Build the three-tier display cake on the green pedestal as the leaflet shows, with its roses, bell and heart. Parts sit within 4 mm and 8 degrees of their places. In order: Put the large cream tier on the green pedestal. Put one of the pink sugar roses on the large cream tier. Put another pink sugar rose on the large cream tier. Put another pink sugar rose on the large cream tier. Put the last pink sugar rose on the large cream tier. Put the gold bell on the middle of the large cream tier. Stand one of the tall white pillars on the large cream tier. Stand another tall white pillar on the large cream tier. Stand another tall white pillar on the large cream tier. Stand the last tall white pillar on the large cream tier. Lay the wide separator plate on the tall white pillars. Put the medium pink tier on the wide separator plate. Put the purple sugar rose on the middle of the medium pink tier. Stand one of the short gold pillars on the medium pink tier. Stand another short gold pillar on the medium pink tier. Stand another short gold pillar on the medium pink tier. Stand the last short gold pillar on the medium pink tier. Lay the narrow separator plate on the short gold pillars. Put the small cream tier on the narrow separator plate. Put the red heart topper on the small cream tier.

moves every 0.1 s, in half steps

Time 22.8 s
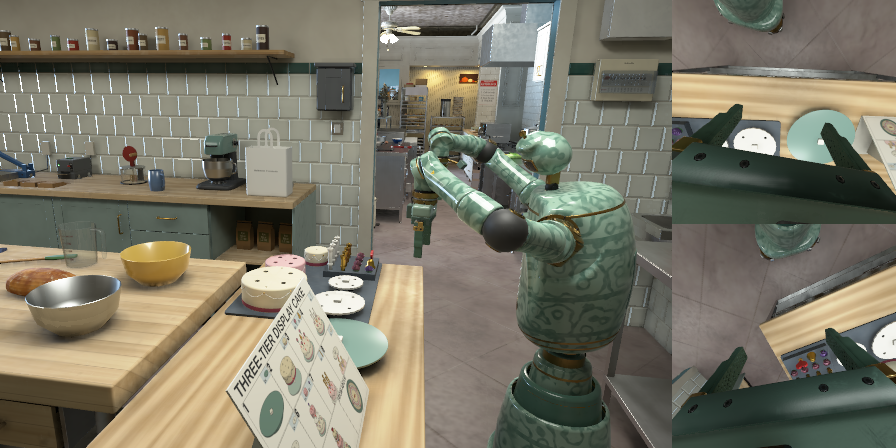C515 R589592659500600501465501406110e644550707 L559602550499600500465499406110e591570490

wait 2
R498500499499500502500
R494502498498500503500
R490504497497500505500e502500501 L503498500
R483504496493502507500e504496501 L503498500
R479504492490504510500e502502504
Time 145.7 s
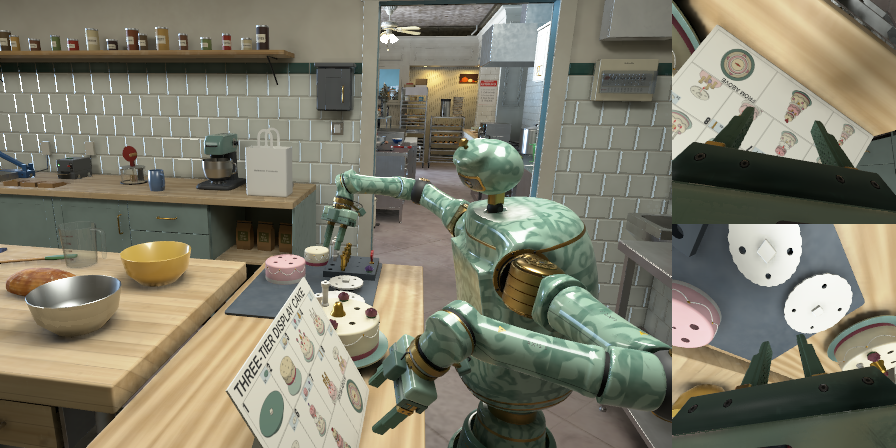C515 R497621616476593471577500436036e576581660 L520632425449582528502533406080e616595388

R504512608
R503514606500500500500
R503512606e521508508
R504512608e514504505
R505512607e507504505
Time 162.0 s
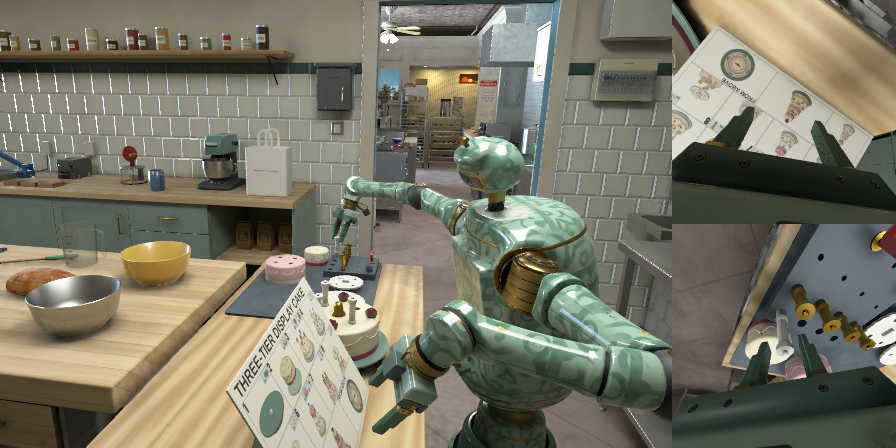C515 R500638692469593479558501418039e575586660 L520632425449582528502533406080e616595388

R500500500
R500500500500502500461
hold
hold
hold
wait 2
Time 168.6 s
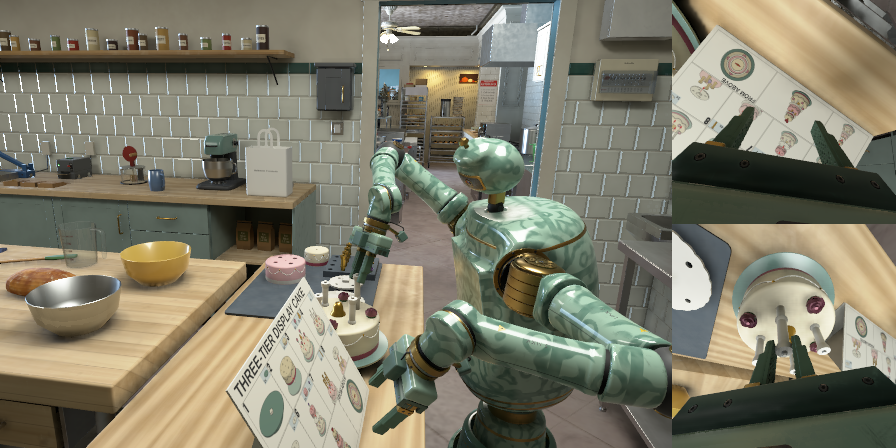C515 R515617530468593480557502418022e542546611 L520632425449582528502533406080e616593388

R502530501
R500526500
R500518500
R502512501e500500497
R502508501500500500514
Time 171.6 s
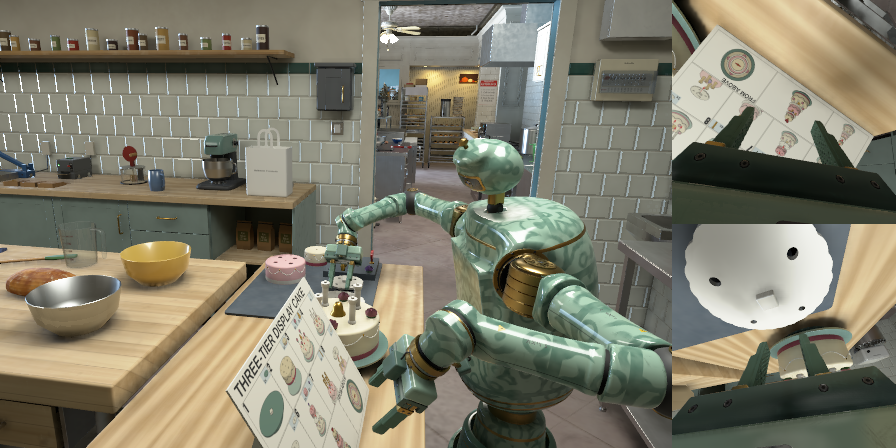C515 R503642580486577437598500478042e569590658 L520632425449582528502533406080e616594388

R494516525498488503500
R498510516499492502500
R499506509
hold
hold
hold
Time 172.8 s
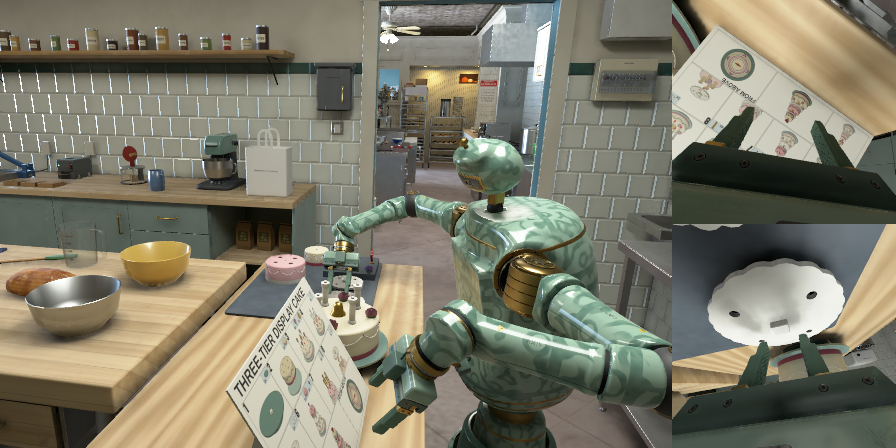C515 R503650585490576436599500484042e570593658 L520632425449582528502533406080e616594388

R500522500
R500518500
R500512500
R502508501
hold
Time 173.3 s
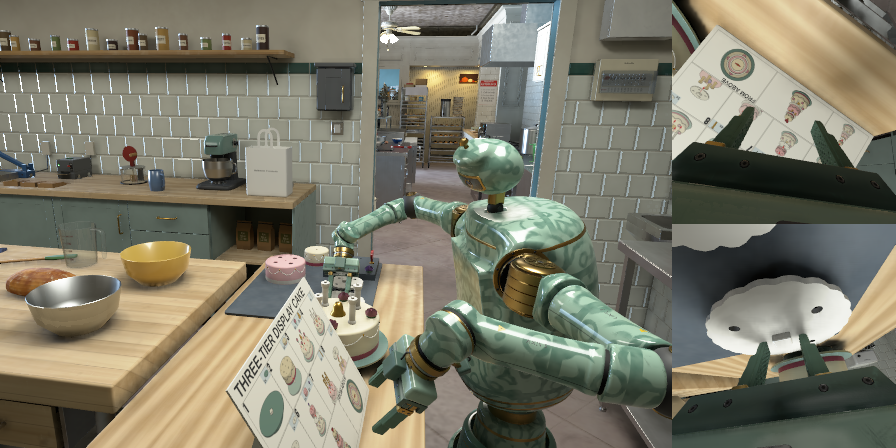C515 R503654585490576436599500484042e569594658 L520632425449582528502533406080e616594388

R500500500
R500500500500500500460
R500500500500500500460
R501498498500500500469
hold
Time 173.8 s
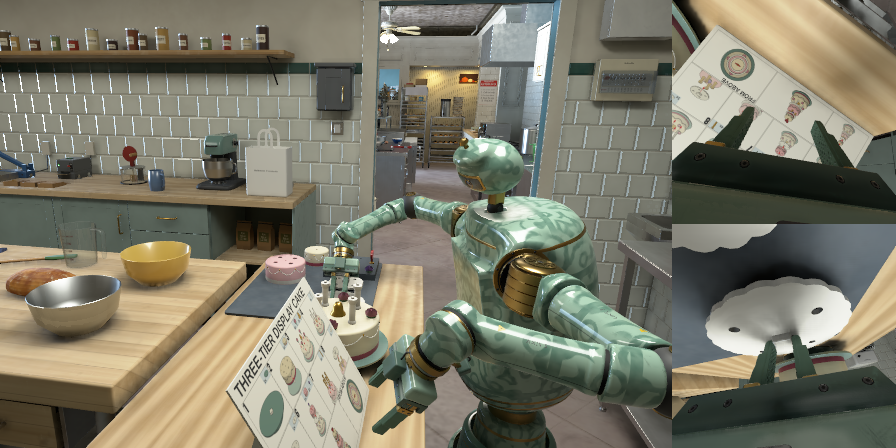C515 R503654585490576436599500484024e569594658 L520632425449582528502533406080e616594388

R500498500
hold
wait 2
R501488498
R501476498
R502454494
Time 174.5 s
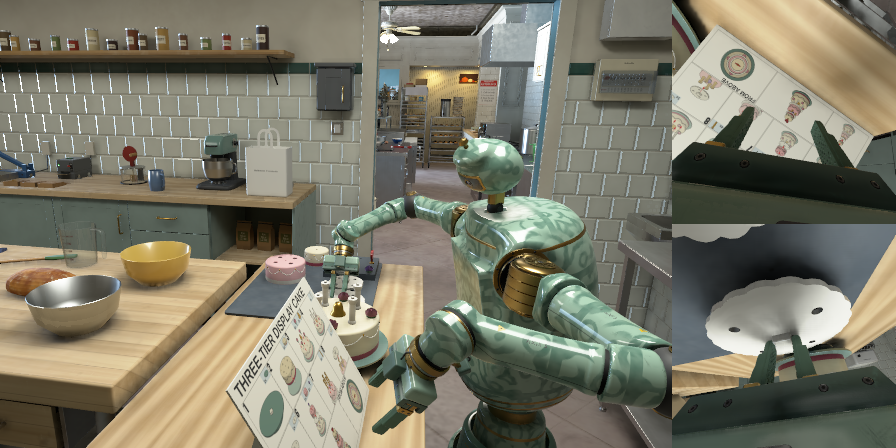C515 R503652585490576436599500484024e569593658 L520632425449582528502533406080e616594388

R502432484
R502410477
R501398474e495464497
R501394474
R499392470497500500500
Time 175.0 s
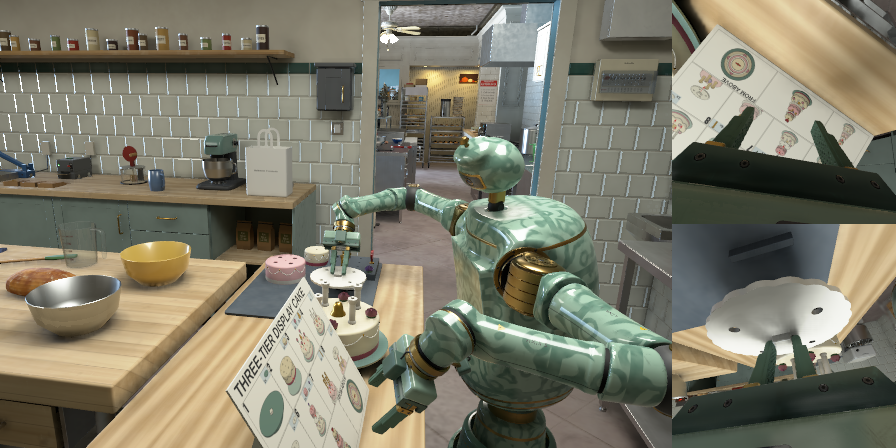C515 R503628579489576436599500484024e568586657 L520632425449582528502533406080e616593388

R500398458
R499408443
R500436421e454458467 Le499500502
R501462402e446458459
R501484392
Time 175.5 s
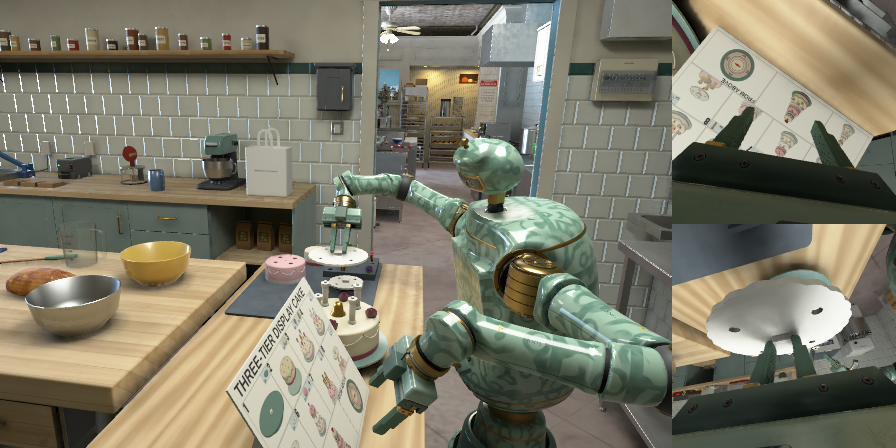C515 R503608561490576436599500483024e558576650 L520632425450582528502533406080e616593388

R500496390
R503504389499502502500
R501504392
R501504402e450474435
R502504415499500502500e460474439 Le500506500
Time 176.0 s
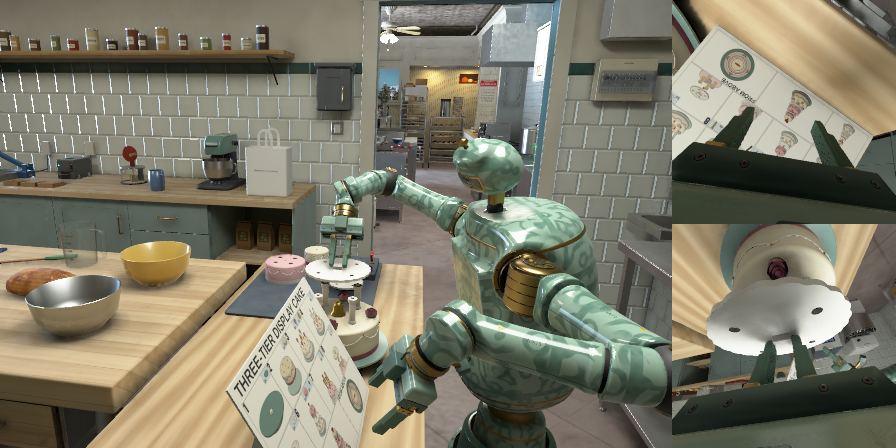C515 R503609532489576436598500483024e542568633 L520632425449582528502533406080e616593388

R500502438
R499502460
R500502476
R502500487
R502498494
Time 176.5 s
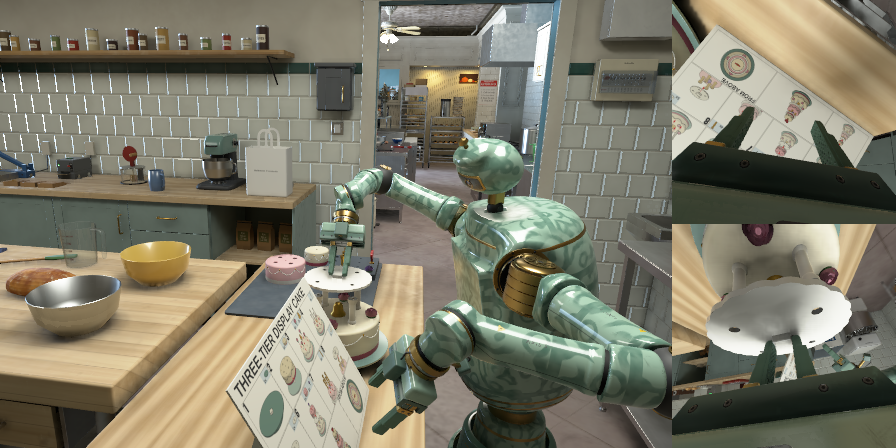C515 R503609521488576436598501482024e537566625 L520632425450582528502533406080e616594388

hold
hold
hold
hold
R502506501
R502516501
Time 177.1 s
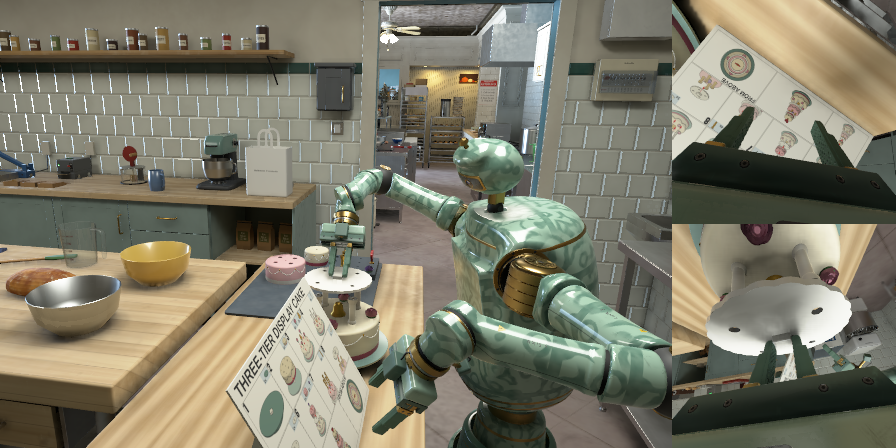C515 R503610521488576436598501482024e537566625 L520632425449582528502533406080e616594388

R503522500
R503522500
R503518500
R502514501
R500512500
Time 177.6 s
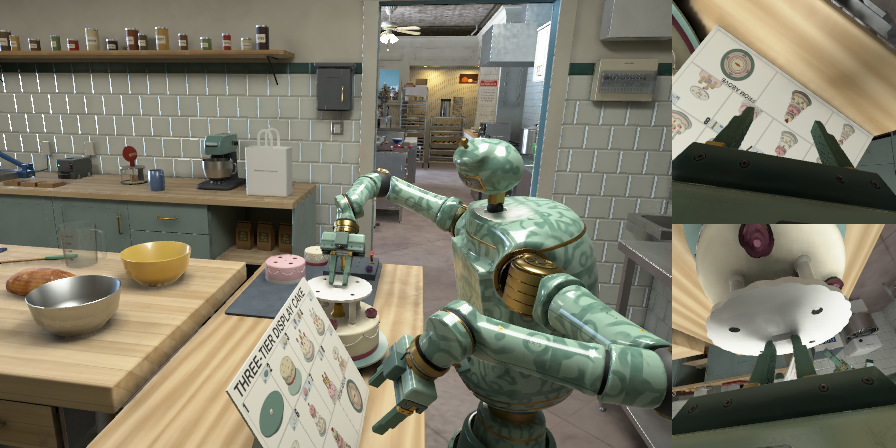C515 R503616521488576436598501483024e536569625 L520632425449582528502533406080e616594388

R500508500
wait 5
R502502501
R503502500
hold
R503502500500500500514
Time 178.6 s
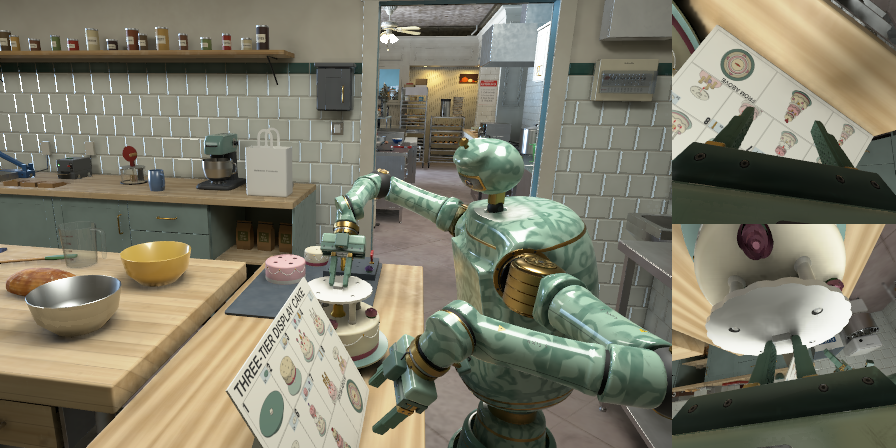C515 R504616521488576436598500482024e536569625 L520632425449582528502533406080e616594388

hold
hold
hold
hold
hold
R500496500 L500480500
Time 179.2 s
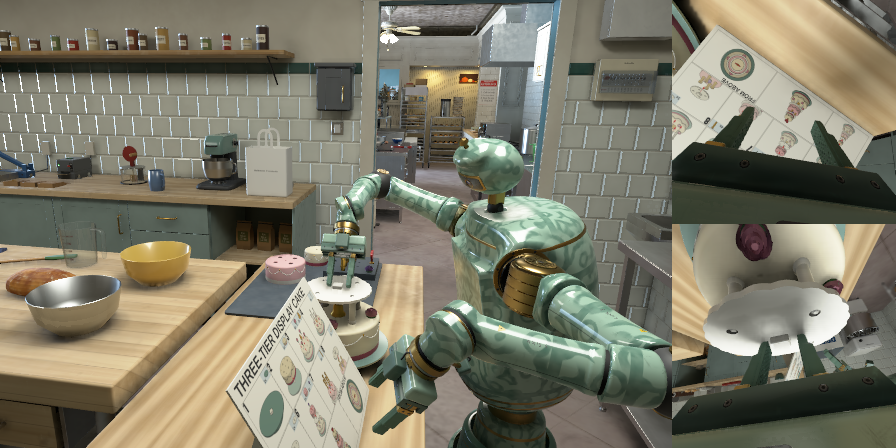C515 R504616521488576436598500482038e536569625 L520632425450582528502533406080e616594388

R500492500 L500456500
R500490500 L502432501
R502488501 L500412503
R502486501 L502400511
R499484502 L503398527501500498497e454492492
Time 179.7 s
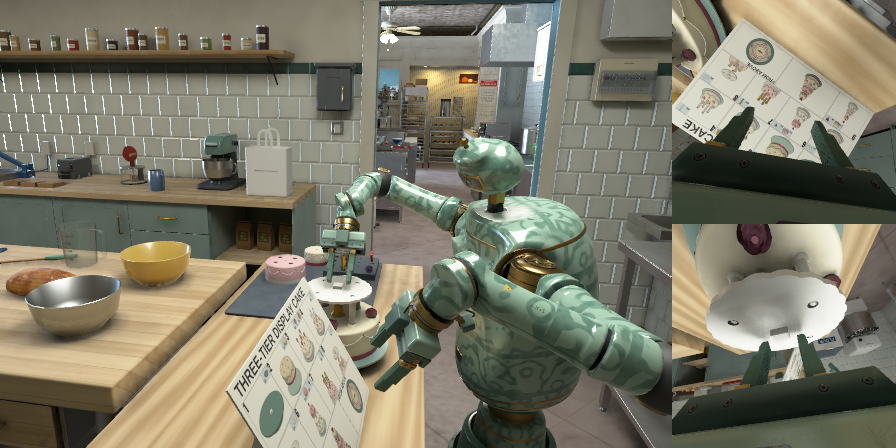C515 R504614521488576436598500482038e536568625 L520610427449582527502533406078e612591387

R491484509500502500500 L504422557
R484484516498506499503 L504450587
R478486524496508495500 L506476605503500500500
R472490529496510495504e510502514 L507496611
R463500535495514494500e511504515 L503506613503498500500
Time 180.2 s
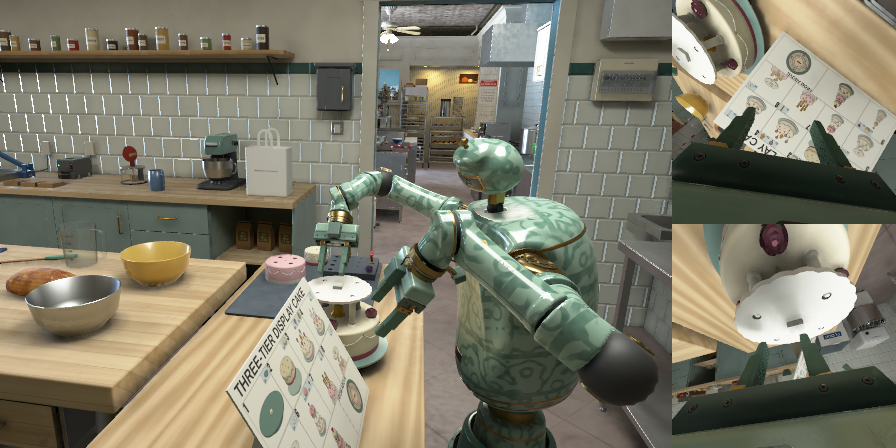C515 R498610526486575435597497476044e538568628 L521601452449581528503534406077e594588387

R457506540495516494503e508514520 L499506612503498500496
R456512545496516492500e508518520 L487504611
R456514545496518492503 L474504609
R455514542494518491500 L464504605503500500500e378468560
R457516543493516493503 L455504601
